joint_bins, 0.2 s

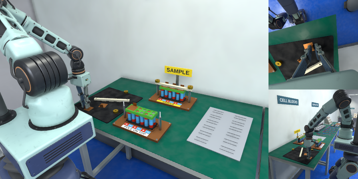R joints 87 -56 120 127 75 48 -25, 307 252 809, 0 0 -100, -11 99 0, 15. Torso joints 354. Base. Camera -180 -523 1300, 68 59 -44, 63 -78 -6

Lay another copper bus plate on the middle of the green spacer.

129 128 128 126 126 130 129 0 128 128 128 128
